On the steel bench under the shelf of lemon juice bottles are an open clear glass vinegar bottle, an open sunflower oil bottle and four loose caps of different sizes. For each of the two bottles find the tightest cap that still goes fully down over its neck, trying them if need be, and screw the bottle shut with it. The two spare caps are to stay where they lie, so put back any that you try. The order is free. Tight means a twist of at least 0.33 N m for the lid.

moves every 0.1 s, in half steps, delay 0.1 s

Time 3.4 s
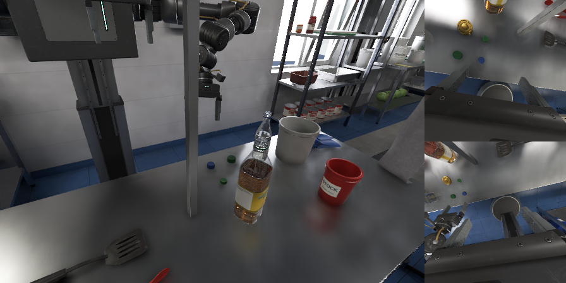C532 R446519392500600500412500453110e381430395 L495584421503591459411484458110e533502494

L504496489502530477500e500482467
L503496492500522482500e498486477
L502498495501514488500
L501500497
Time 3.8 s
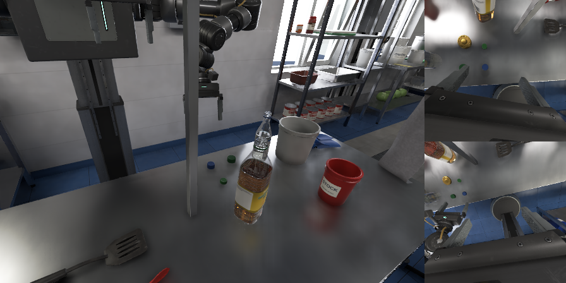C532 R446519392500600500412500453110e381430395 L496583419509591459403499476110e533498487

hold
hold
L503502501500498500493
L515522508496488500500
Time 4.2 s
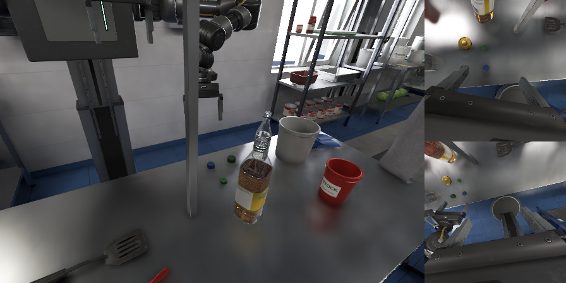C532 R446519392500600500412500453110e381430395 L496583419509591459402500478110e533498486

L531546514490476498480
L550574520487462495500
L563590525483454493484
L572600530482448491500e490568543
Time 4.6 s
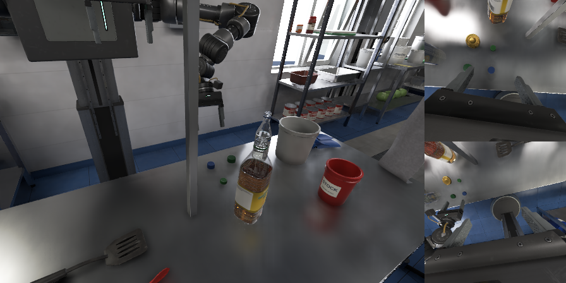C532 R446519392500600500412500453110e380430395 L503594421519588456409500459083e533504491

L576600532483446488490e489566532
L572596534485450487500e485564516
L562586532487456486496
L547564524490466489500
